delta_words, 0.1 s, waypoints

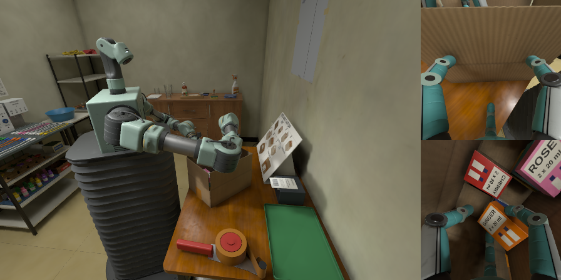R 74 554 832, 0 100 0, -60 0 80, 61, tips 0 -44 146, 33 17 147, -32 16 147. L -47 561 905, 47 53 -71, -57 -43 -70, 135, tips 0 75 147, 66 -38 146, -65 -38 147. Base. Camera 662, -1 44 90, 100 3 0

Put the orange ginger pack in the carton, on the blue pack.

R left 6 down 17 away 10 cw 1 tipright 1 close 15t500500500i487498497m513498497 L right 0 tipleft 1 open 1t500500500i500499500m500501500 B500500500
